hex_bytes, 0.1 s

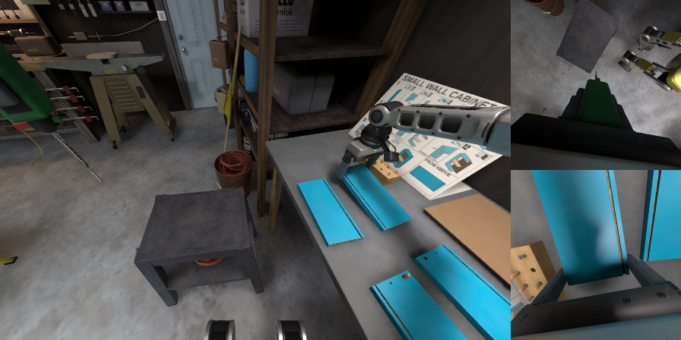R 344 415 424, 0 100 0, -95 0 -32, 105. L -326 80 238, -1 100 0, 43 1 -90, 42. Base. Head 0 44. Camera 463, 0 70 72, 100 0 0

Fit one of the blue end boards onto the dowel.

84C7FD7177FB6BA80123E800800800800800800B51800800800800800
